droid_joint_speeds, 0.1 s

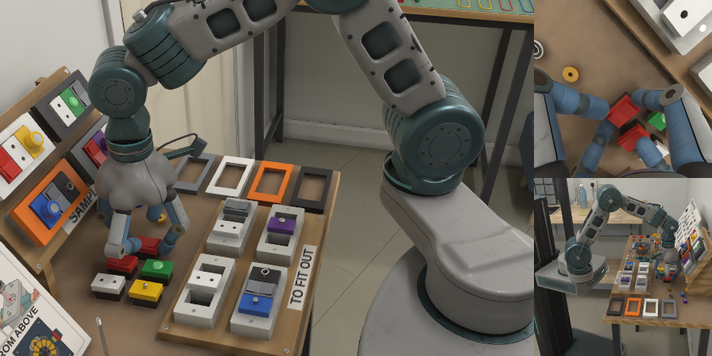R joints 40 -76 27 99 0 54 -71, 515 128 883, 0 0 -100, -29 96 0, 48, tips 0 -33 129, 28 0 159, 0 34 127, -28 0 159. Torso joints 552. Base. Camera 37 584 1453, 41 -70 -58, -86 -51 0

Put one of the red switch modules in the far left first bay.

[0.00, 0.00, 0.00, 0.00, 0.00, 0.00, 0.00, 0.70, 0.000, 0.000, 0.000, 0.000, 0.000, 0.000, 0.000, 0.000, 0.000, 0.020, 0.000, -0.005, 0.000, 0.000, 0.000, 0.00]
